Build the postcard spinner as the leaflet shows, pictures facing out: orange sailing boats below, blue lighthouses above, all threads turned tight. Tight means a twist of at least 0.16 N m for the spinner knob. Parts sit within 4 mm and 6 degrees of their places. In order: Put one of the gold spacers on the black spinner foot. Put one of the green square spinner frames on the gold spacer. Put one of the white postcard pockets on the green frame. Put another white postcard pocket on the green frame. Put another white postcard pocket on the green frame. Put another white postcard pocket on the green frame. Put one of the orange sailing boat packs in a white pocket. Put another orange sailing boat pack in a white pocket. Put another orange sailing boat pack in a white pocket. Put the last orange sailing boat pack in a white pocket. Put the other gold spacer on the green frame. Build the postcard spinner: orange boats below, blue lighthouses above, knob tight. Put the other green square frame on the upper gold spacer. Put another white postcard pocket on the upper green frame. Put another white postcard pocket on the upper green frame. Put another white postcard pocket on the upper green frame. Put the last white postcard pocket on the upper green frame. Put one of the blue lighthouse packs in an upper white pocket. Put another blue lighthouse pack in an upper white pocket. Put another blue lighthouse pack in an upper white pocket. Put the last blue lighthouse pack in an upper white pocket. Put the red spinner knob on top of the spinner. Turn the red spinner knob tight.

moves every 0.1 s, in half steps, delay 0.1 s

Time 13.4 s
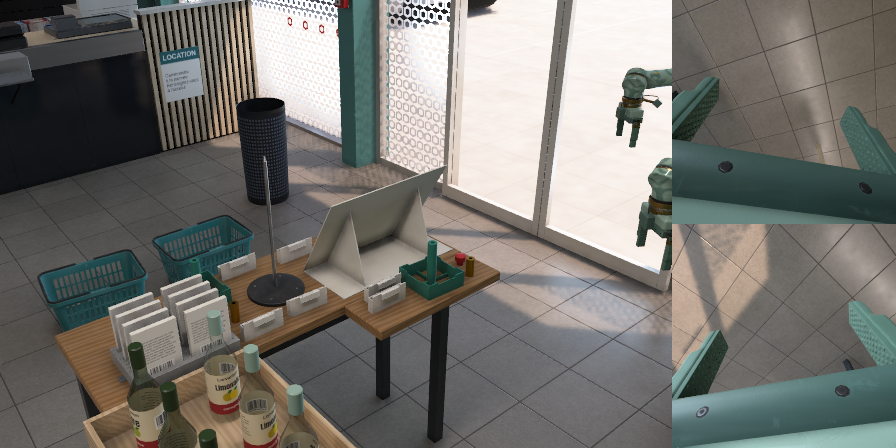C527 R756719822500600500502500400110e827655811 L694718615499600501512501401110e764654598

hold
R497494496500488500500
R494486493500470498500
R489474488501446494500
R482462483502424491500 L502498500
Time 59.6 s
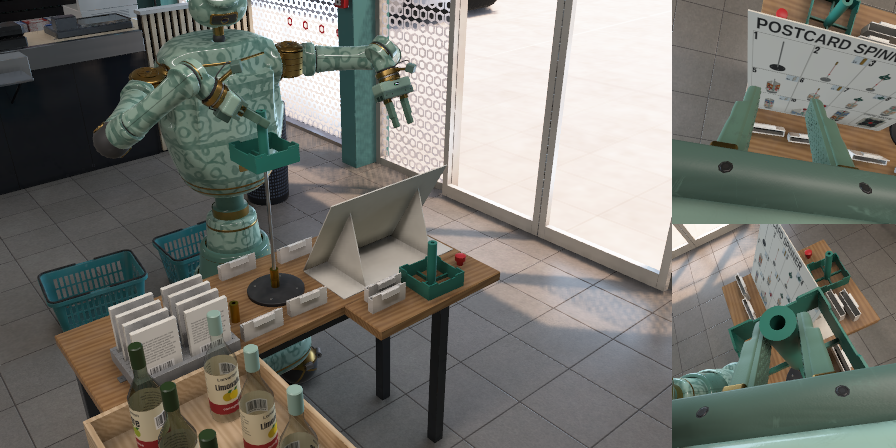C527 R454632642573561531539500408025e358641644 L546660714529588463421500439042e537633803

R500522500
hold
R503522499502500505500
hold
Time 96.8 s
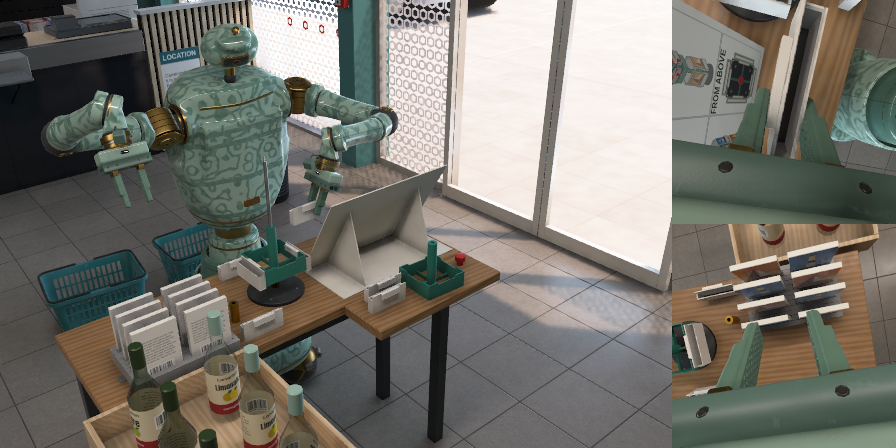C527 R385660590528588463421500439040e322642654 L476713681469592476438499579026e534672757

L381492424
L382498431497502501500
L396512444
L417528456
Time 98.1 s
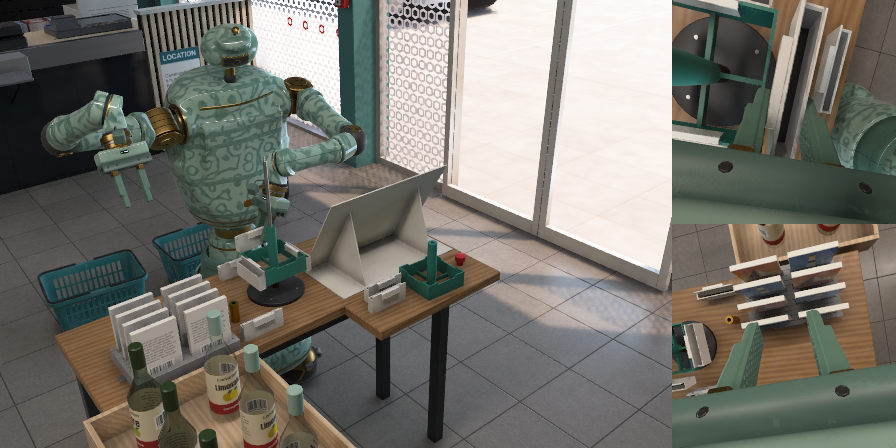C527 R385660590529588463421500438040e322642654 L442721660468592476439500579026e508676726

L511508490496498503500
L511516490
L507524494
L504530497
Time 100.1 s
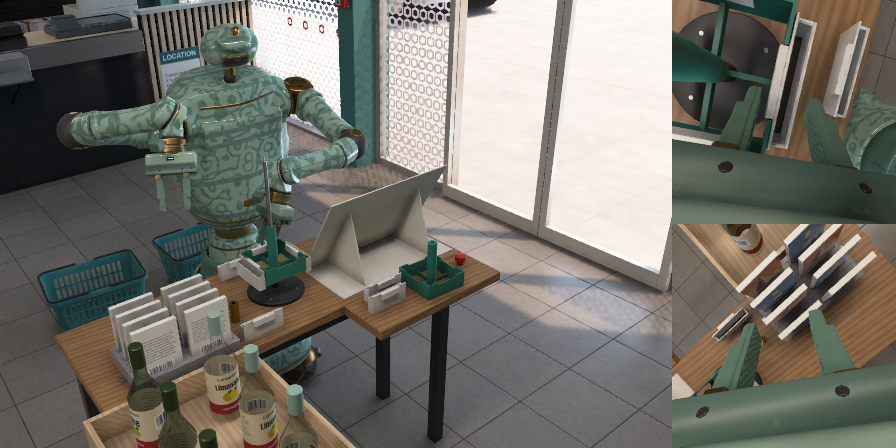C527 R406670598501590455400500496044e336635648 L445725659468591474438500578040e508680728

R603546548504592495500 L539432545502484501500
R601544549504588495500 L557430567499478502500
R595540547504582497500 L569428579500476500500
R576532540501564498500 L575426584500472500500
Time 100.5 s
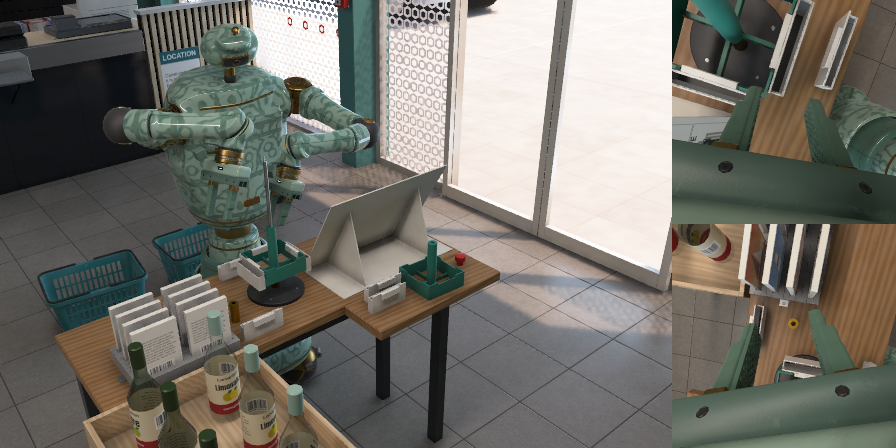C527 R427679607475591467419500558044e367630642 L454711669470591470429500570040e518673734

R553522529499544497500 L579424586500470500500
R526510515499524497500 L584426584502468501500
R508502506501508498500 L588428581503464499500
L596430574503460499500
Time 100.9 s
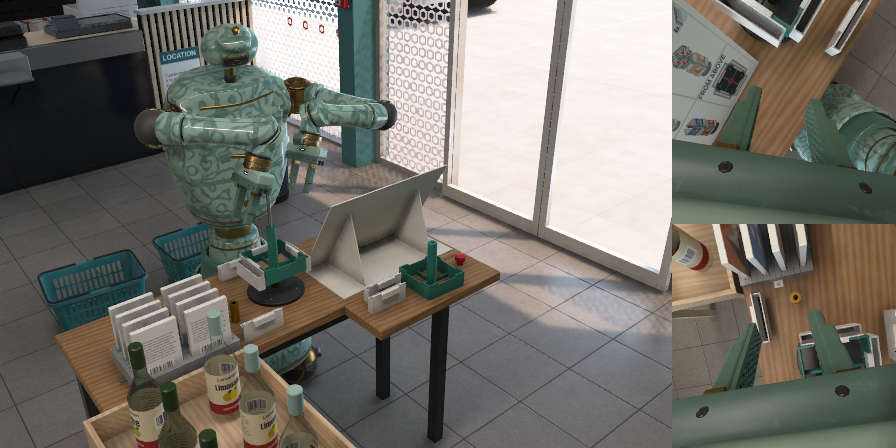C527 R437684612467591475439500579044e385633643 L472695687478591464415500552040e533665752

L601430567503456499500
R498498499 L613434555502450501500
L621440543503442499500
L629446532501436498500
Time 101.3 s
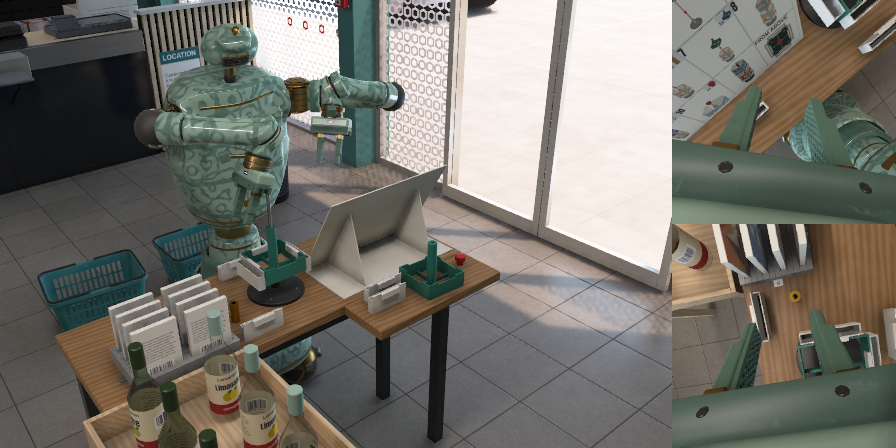C527 R437683612468591475439500579044e385633643 L494681700491591459402500521040e541657773

L635450523501434498500
L638450525498434499500
L635450532496436498500
L630450539495440496500
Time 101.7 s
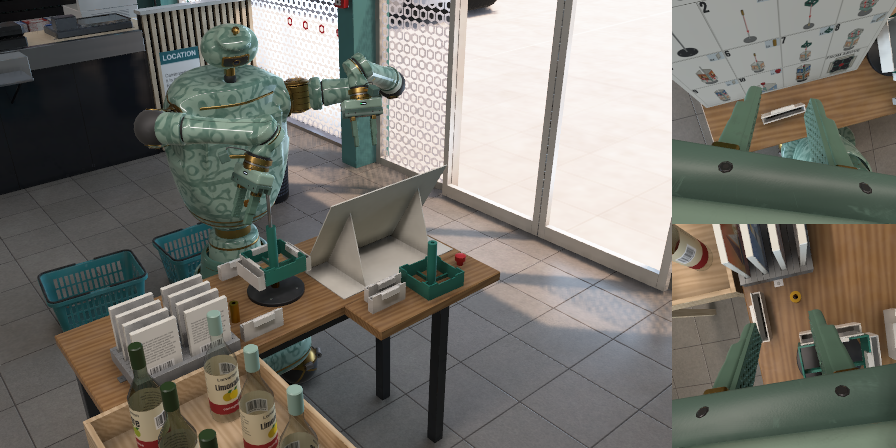C527 R437684612468591475439500579044e385633643 L522670705510590458403499475040e542651787

L620452541495444496500
L596460536495456496500
L567472527495470496500
L535484514499484497500
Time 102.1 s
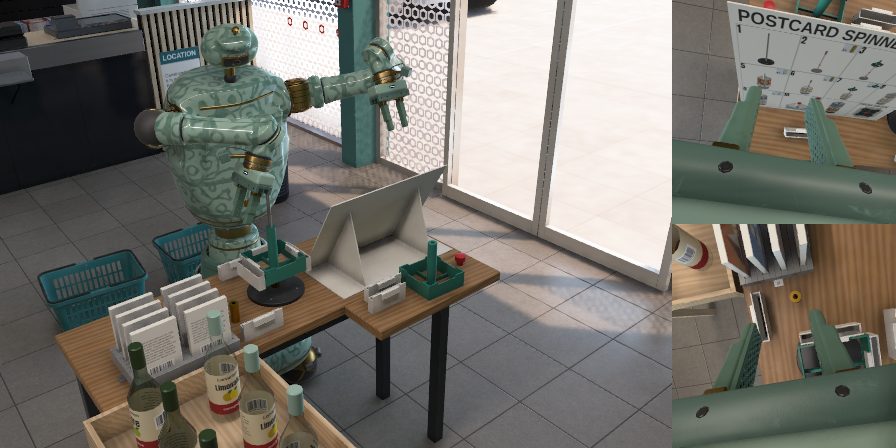C527 R437683612468591475438500579044e385633643 L544661713526589462418499443040e541647796

L513494506501494498500
hold
hold
hold
hold
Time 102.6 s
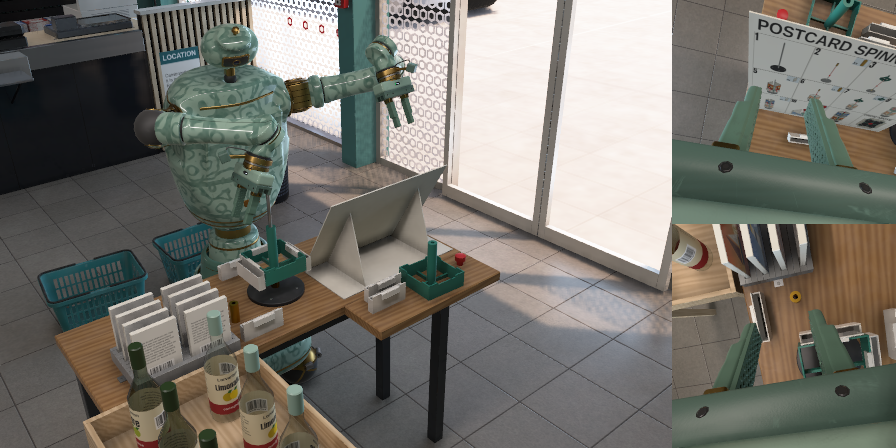C527 R437683612468591475438500579044e385633643 L547660714529588463421500439040e541646797

hold
R497498501
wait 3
B501500500
B504500500
B508501500
B512501499
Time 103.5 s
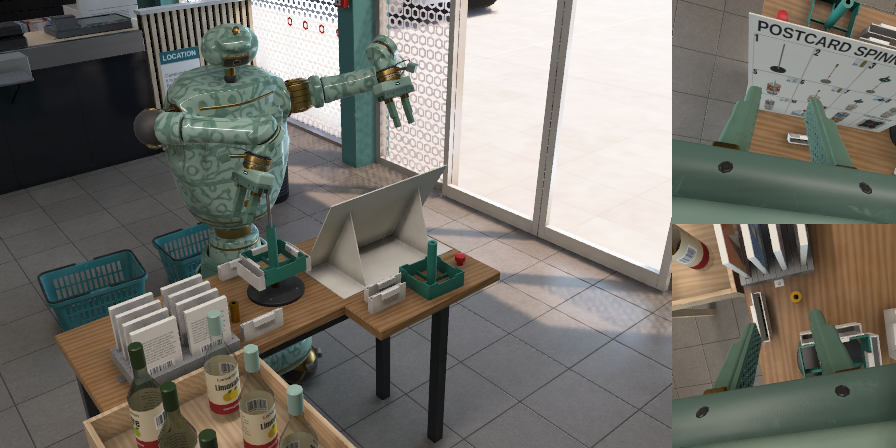C527 R438683611468591475438500579044e385633642 L547660714529588463421500439040e541646797

B516501499
B519501499
B521501499
B522502499
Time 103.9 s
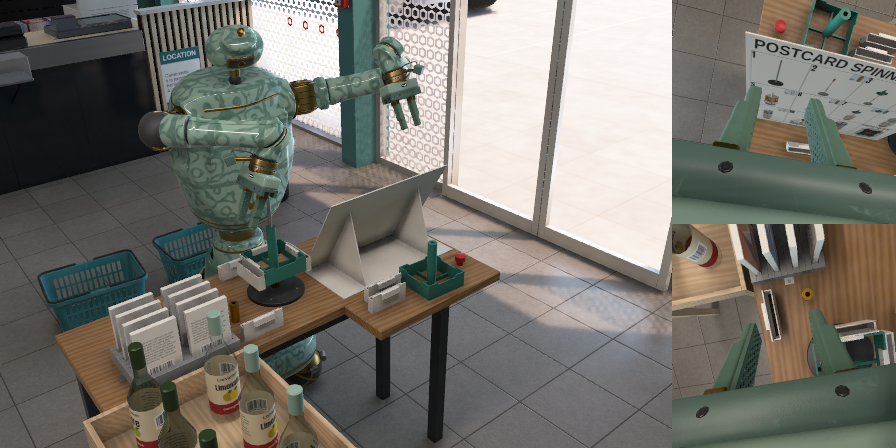C527 R442683606468591475439500579044e389633638 L552660708529588463420500439040e546646792

B521502499
B520501498
R499498502 B519501499
B516501499
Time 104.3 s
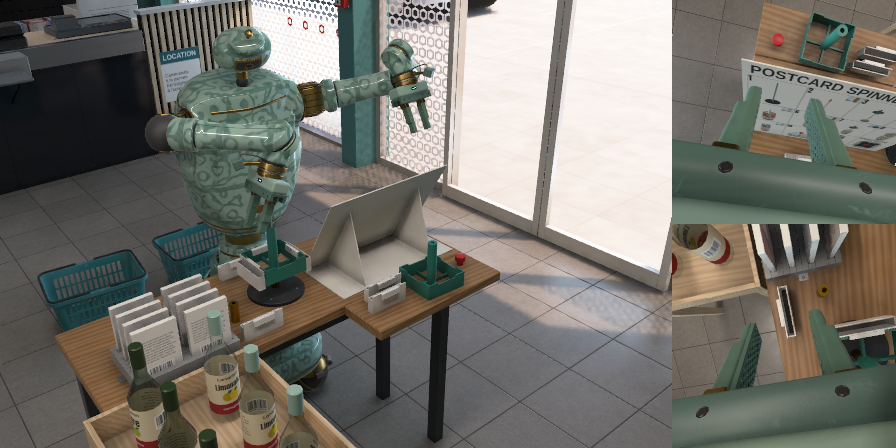C527 R447683599468591475439500579044e395633631 L558660700528588463420500440040e552646784

B512501499
B508501499
hold
hold
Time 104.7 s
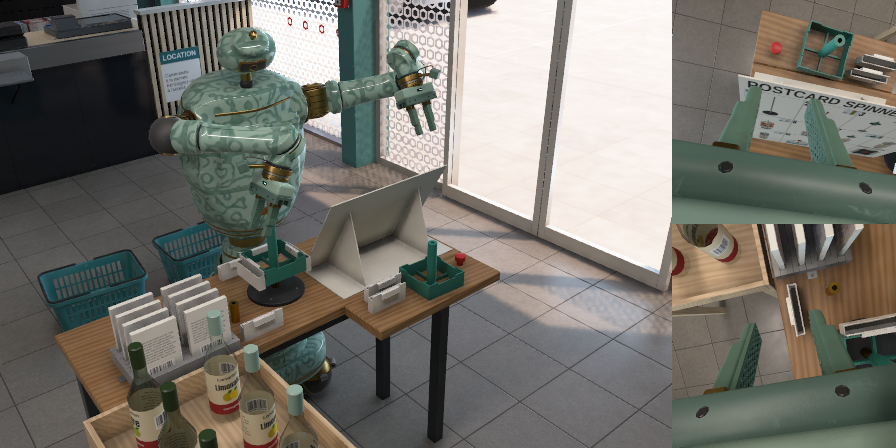C527 R450683596468591475439500579044e398633627 L561660697528588463420500440040e555646780

hold
hold
hold
R500522500
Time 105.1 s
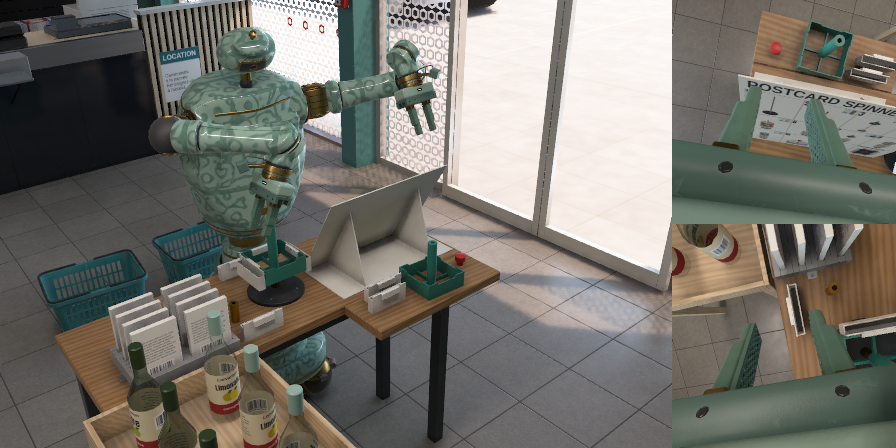C527 R450683596468591475439500579044e398633627 L560660697528588462420500440040e556646780

R499546502
R499580502
R500604500
R499620502
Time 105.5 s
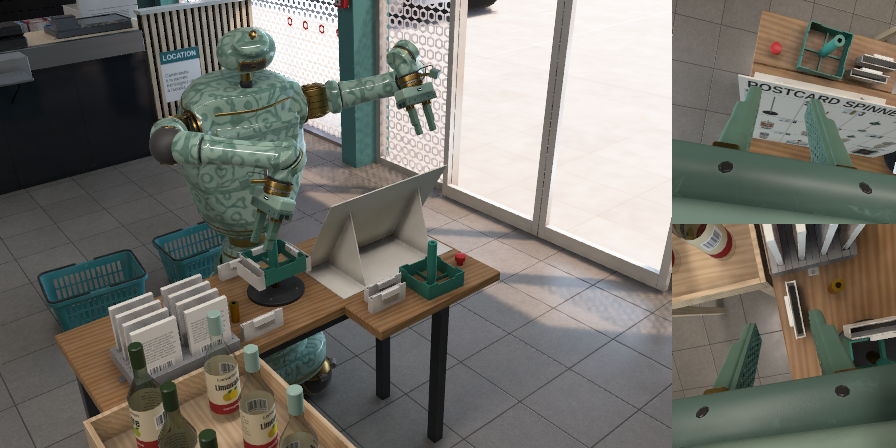C527 R450696596467591475439500579044e398638625 L560660697528588462420500440040e556646780

R499624502
R499624502
R499614502
R499590502
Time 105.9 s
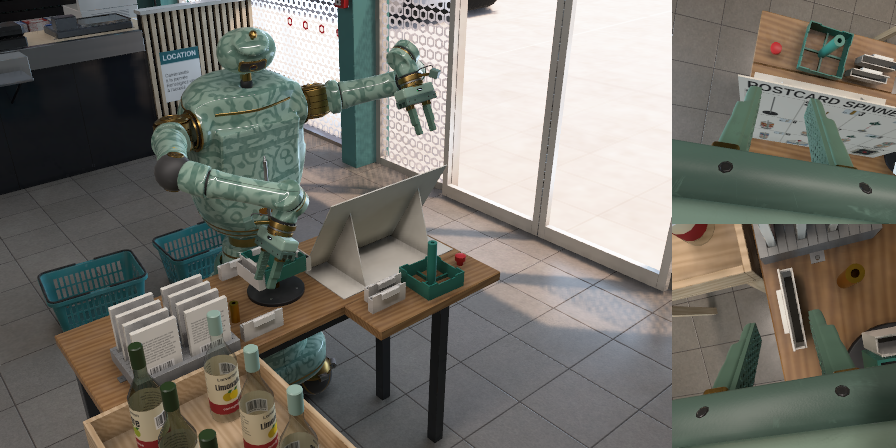C527 R450722596467591475440500580044e399654623 L561660697528588462420500440040e556646780

R499562502
R499532502
R499508502501500498500
R500498500
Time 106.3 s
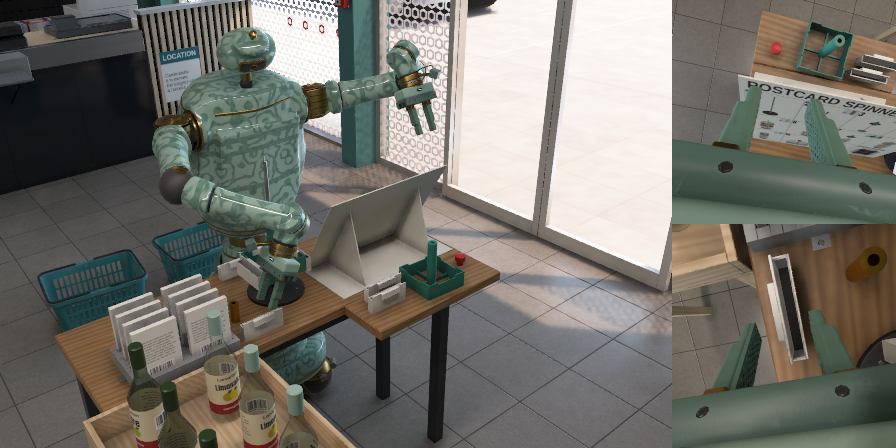C527 R450734596467591475440500580044e400663623 L561660697528588463420500440040e556646780

hold
R499502502
R501518503498500499500
R498536504
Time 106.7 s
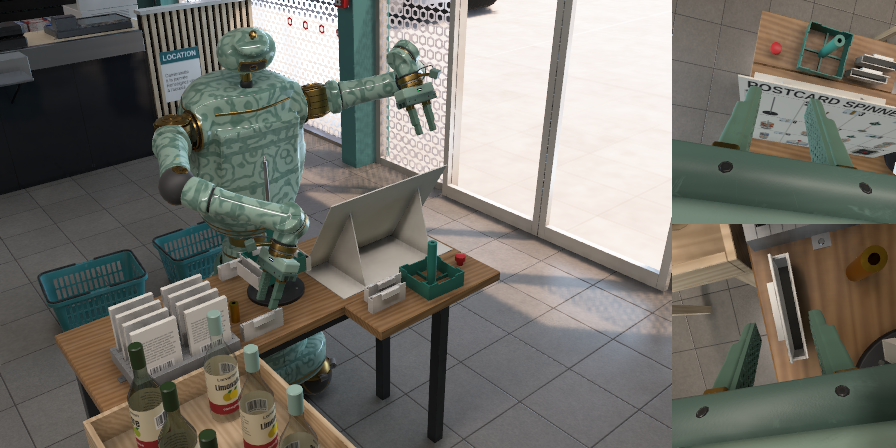C527 R450734596468591476440500580044e400664623 L561660697528588462420500440040e556646780

R498550504498500499500
R499554502
R501552503
R499546502
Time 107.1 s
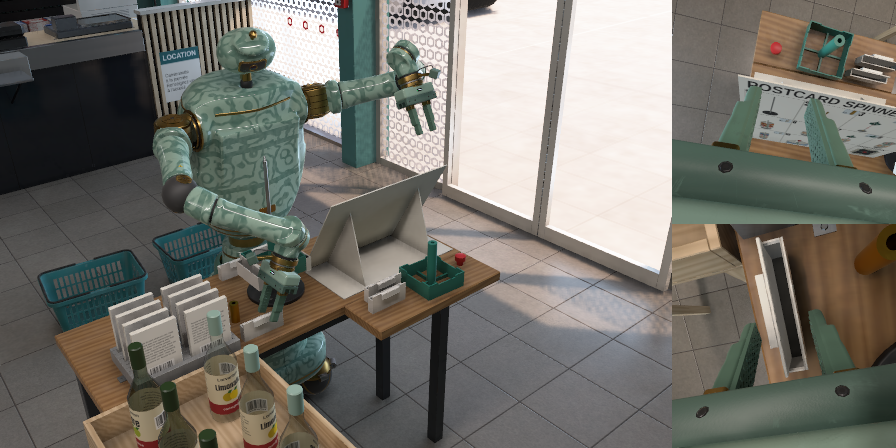C527 R450745596468591475440501580044e401670624 L561660697528588463420500440040e556646780

R499528502
hold
hold
R500498500498500499493
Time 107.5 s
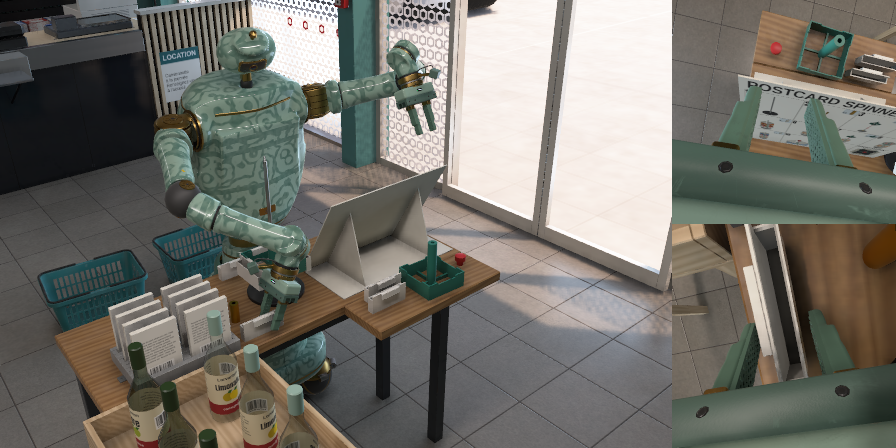C527 R450750596468591475440501580044e402674625 L561660697528588463420500440040e556646780

hold
hold
R499498502500500500493
hold
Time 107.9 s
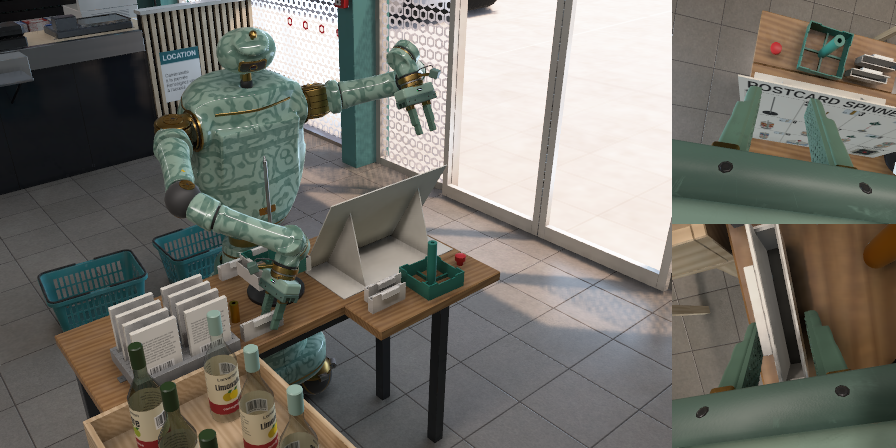C527 R450750596468591474440502580030e402674625 L561660697528588463420500440040e556646780

R500498500500500500493
hold
R499500502500500500495
hold
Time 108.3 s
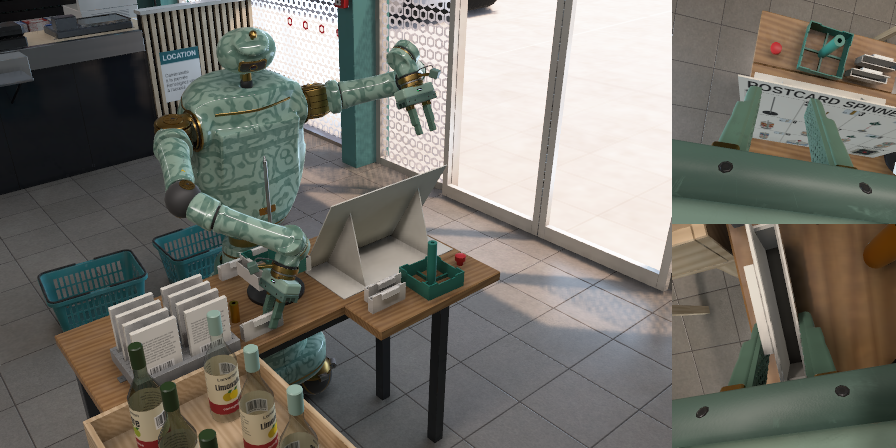C527 R450750596468591474440502580026e402674625 L561660697528588463420500440040e556646780

hold
hold
R501478498500496500500
R506454496500486500500
R521438492500460500500
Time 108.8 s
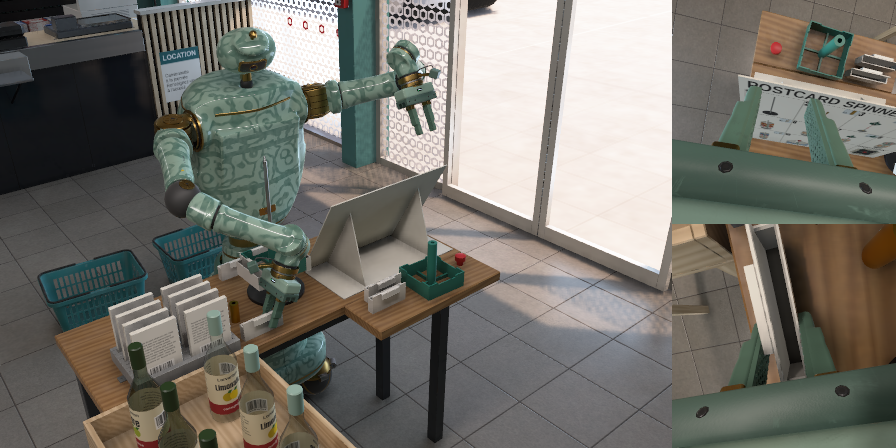C527 R450748596468591474439502579026e402673625 L561660697528588463420500440040e556646780

R534432487500432500500
R543432487502414501500
R544436490501406503500
R538444498500402500500
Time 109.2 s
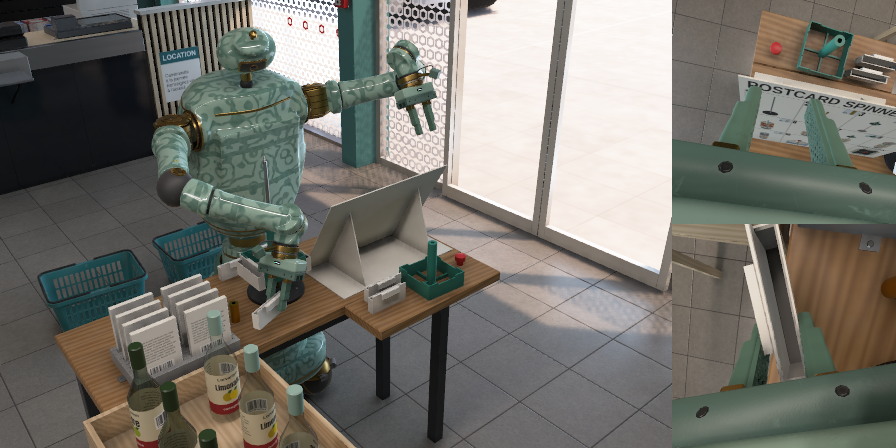C527 R457735594483591463411501545026e398663623 L561660697528588462420500440040e556646780

R529450509500402500500
R516460523500402500500
R505468533500402500500
R493476543500402500500
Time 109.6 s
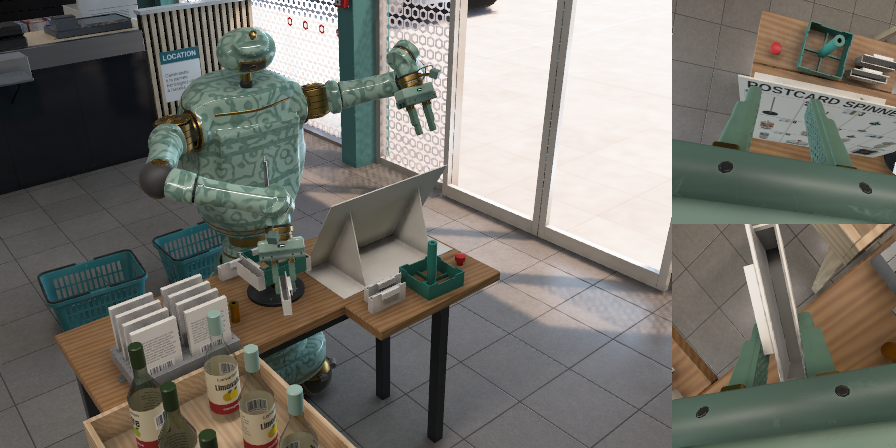C527 R463724595511591461403501476026e388658621 L561660697528588462420500440040e556646780

R486482551500400500500
R484484554502402501500
R487482553502402501500
R492480551502402501500
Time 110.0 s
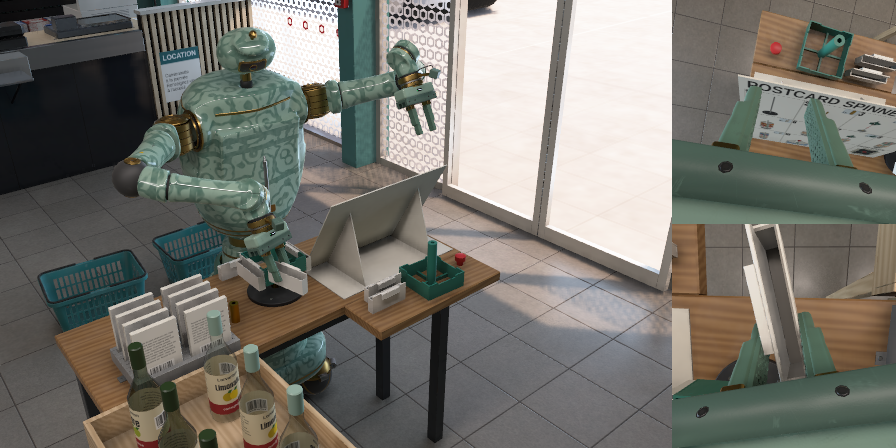C527 R461720606534591477444500417026e372656621 L560660697528588462420500440040e556646780

R495478548500402500500
R501478547500402500500
R502480543502402501500
R502492538501414503500
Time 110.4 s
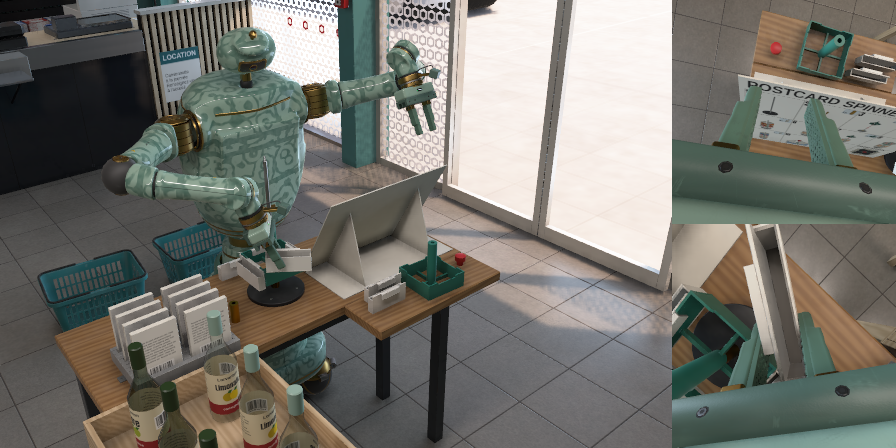C527 R460716616541591505512500401026e368655622 L560660697528588462420500440040e556646780

R500510533500430500500
R498530523500456500500
R496540514500480500500e512510499
R495530506
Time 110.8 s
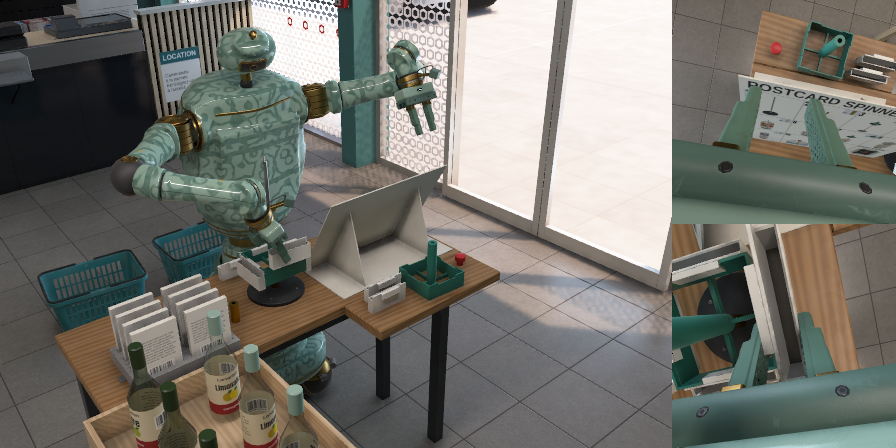C527 R461717623533591524559501419026e373656621 L561660697528588463420500440040e556646780

hold
R499502502
hold
R499500502
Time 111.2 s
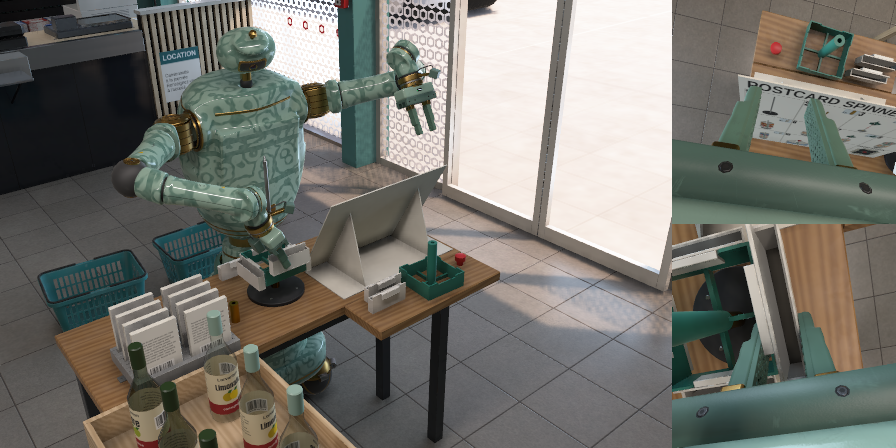C527 R460721623532591525561501421026e373657621 L560660697528588462420500440040e556646780

R495504506
R492510512501502498500
R492520512
R495526506
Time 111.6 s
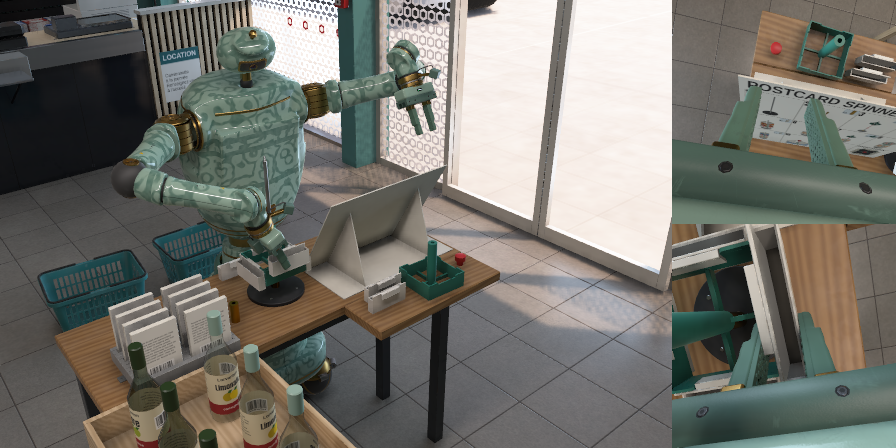C527 R460723625533591525560500420026e372657622 L561660697528588462420500440040e556646780

R498530504
R499530502
R499528502
R500524500
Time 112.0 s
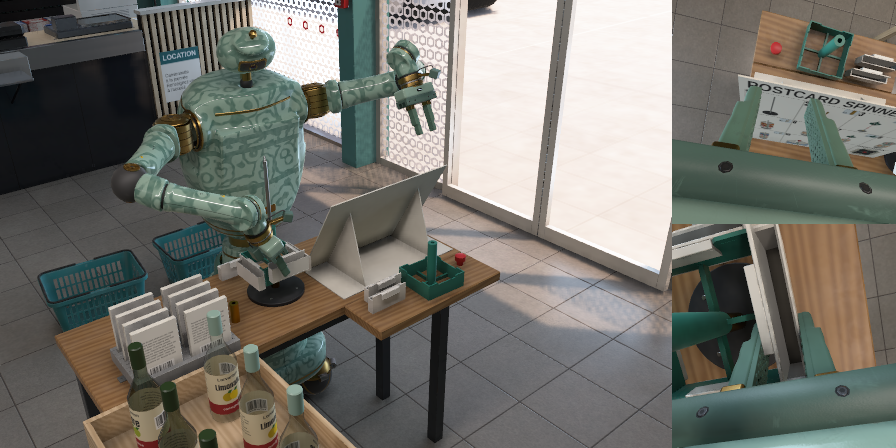C527 R459729626533591525560501420026e372661622 L561660697528588463420500440040e556646780

R500522500
R499518502
R499510502
hold
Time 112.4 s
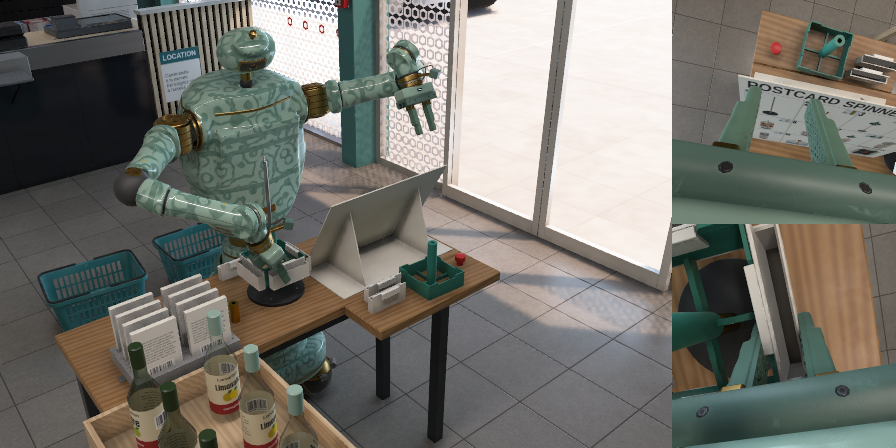C527 R459734626533591525560501420026e373663622 L561660697528588463420500440040e556646780

R500500500
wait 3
R498498499
R496498498500500500514
hold
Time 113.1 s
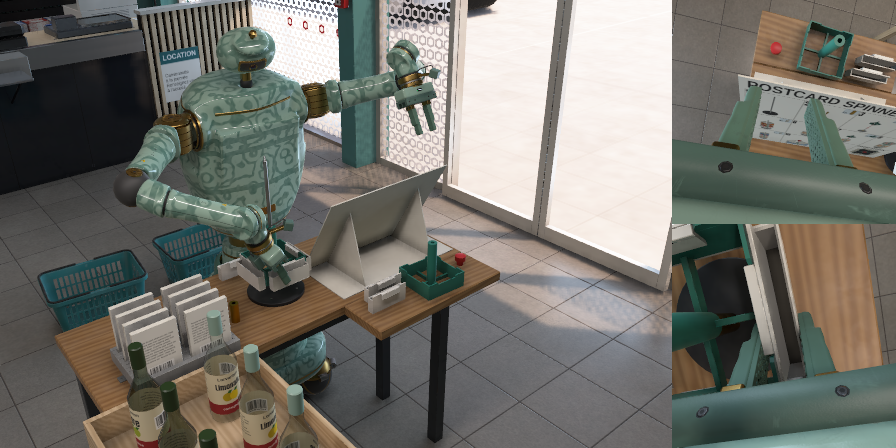C527 R459734625533591525560500420026e373663622 L561660697528588463420500440040e556646780

hold
hold
R500496500
R499476502
R499454502
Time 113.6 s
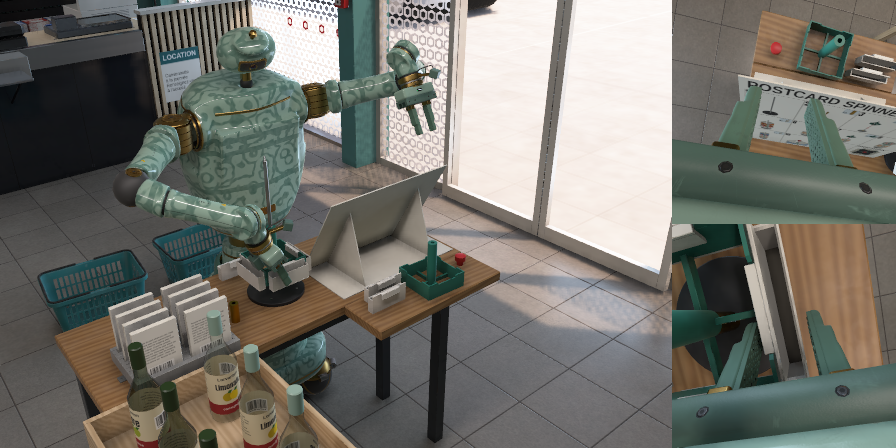C527 R459734625533591525560501420040e373663622 L561660697528588463420500440040e556646780

R496440498
R490438493500500500493
R464444477
R435450455502500501493
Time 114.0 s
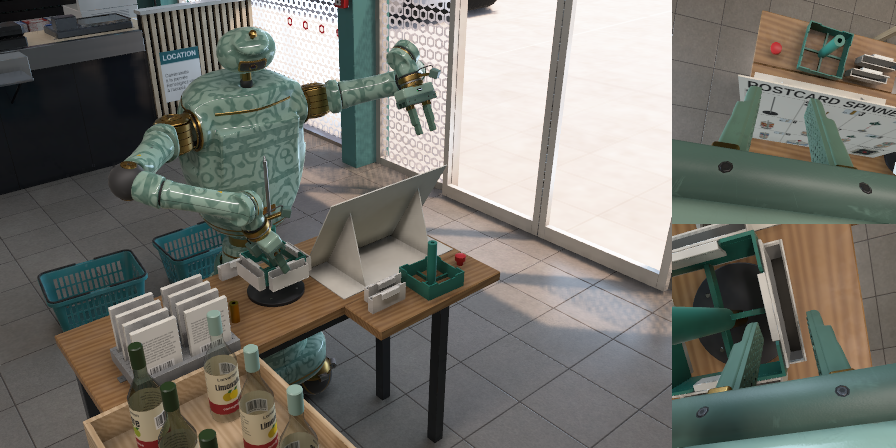C527 R458723625533591525560500420034e370658622 L561660697528588462420500440040e556646780

R410454437499500502500
R397454427
R392452424498498504500
R391450421498498505500
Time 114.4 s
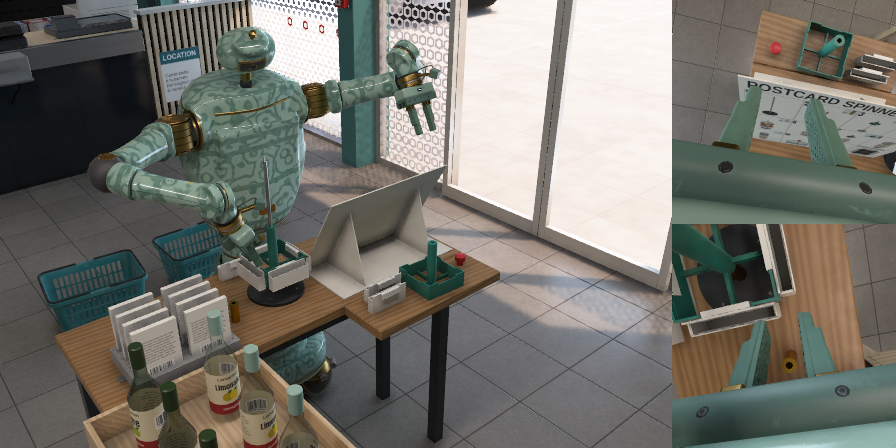C527 R441713613533591525560500420027e357654625 L560660697528588462420500440040e556646780

R392454420495500506500
R395462421e468480516
R407480429
R427500443
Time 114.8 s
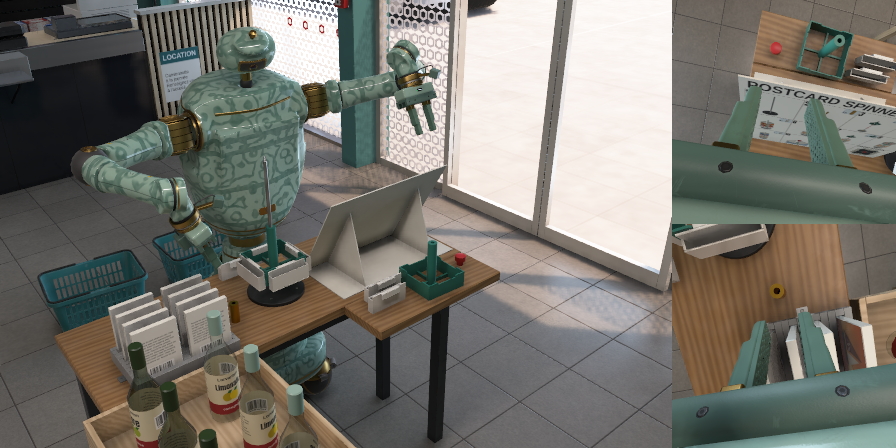C527 R419703596531592523560500420027e347651630 L560660697528588462420500440040e556646780

R454526466
R481540485
R495528496499498502500
R498510499
